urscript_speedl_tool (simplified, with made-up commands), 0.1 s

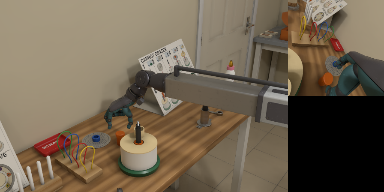R -113 664 1093, -1 100 0, -100 -1 8, 62, tips 15 9 122, 24 86 123, 7 85 123, -9 32 78, -19 32 70. Base. Camera 1635, -1 44 90, 100 2 0

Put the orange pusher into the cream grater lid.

speedl(in_tool([0.004, 0.002, 0.075, 0.00, 0.00, 0.00]), a=5)
rq_move(113)
set_thumb([0.000, 0.020, 0.000])
set_index([0.000, -0.035, 0.000])
set_middle([0.000, -0.015, 0.000])
set_ring([0.000, 0.000, 0.000])
set_little([0.000, 0.000, 0.000])
set_base([0.000, 0.000, 0.00])
